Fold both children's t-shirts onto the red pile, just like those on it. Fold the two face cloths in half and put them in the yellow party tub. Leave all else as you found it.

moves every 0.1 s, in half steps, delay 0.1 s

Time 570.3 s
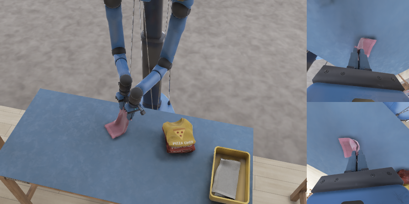C550 R453886561484597483582523553007e445840649 L466886540477597492419477446008e524833612

R470442466495486507500 L482442471493484508500
R471442463493484508500 L484442470493484508500
R472442461494482510500 L485442469495484507500
R474444457494482510500 L487444468494482506500
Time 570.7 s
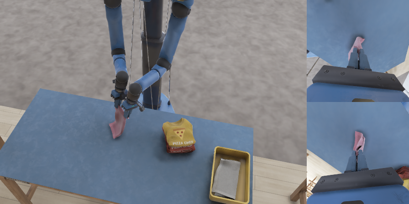C550 R446873553481595477574530560007e445838644 L462873534473595485427469438008e522831609

R476448456493484508500 L489448467492482507500
R482454455494484506500 L491454466493482508497
R487458452494482506500 L493458463495482507500
R494462447494480506500 L501462461494480506500
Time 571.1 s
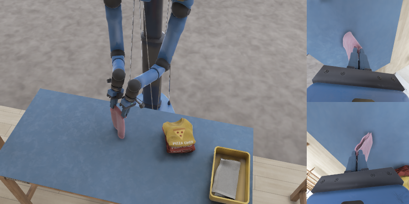C550 R441862543479593470564536567007e445836636 L460862526470593477438463431008e520828605

R503466443494480506500 L509464458493478504500
R510468440493480504500 L520468457493478504500
R518470438493478504500 L527470453493478504500
R524470435493478504500 L535472451495478503500
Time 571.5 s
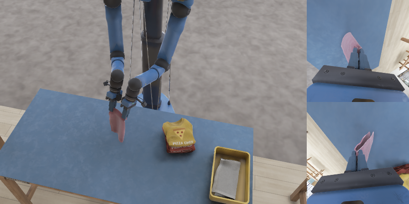C550 R442855530481591462552542575007e445831627 L463854516472590468451457424008e519826601

R527472433495480503500 L539472451496480505500
R528474435495480503500 L540474448493480504500
R528474435493478504500 L538476449493478504500
R526476435493480504500 L537476450493480504500
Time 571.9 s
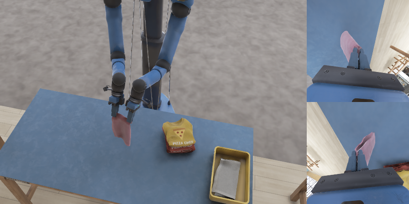C550 R448849515486589456539546580007e447825617 L471848505475588460465453419008e520824597

R525476438493484504500 L534476450495484503500
R526476440492488502500 L534478450494486501500
R528478439492490502500 L533476448492488502500
R530480438492490502500 L533478448492490502500
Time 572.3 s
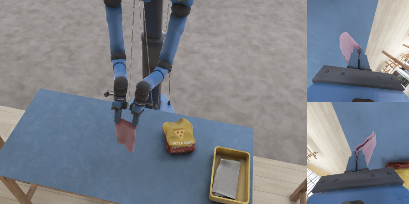C550 R454844501489586450529551581007e450816607 L479843494479586453475448418008e521820591

R531480440492490502500 L533478448492490502500
R530482442492490502500 L532482450492490502497
R529484448494492501500 L530484454495492503500
R522488461496494502500 L524488464496494502500
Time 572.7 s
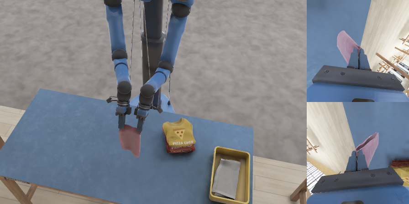C550 R461840487491583445522555580007e453806599 L486839482481582447482444419007e523816586

R516492475496496502500 L516490475496494500500
R508496489
L502498499
R498498501
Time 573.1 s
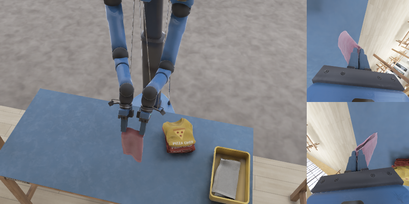C550 R464839482492582444520557580007e455799594 L489838477482581445485442420007e524813582

hold
R500500500498498501500
hold
hold
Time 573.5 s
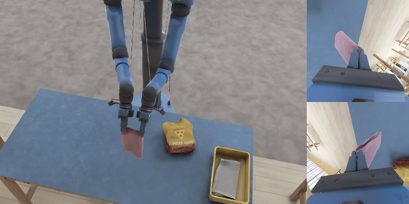C550 R464839483492582443519557580007e454799594 L489838478482581445485442420007e524813583

hold
hold
hold
hold
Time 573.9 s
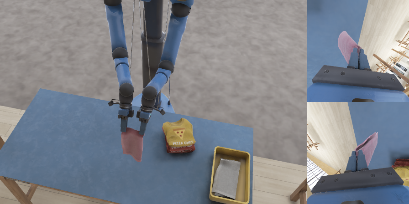C550 R464839482492582443519557580007e454799594 L489838478482581445485442420007e524813583

hold
hold
hold
hold
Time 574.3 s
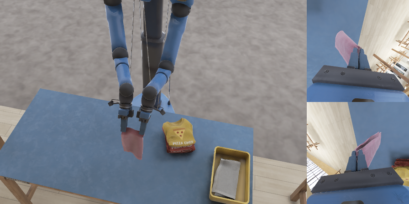C550 R464839482492582443519557580007e454799594 L489838477482581445485442420007e524813583

hold
hold
hold
hold
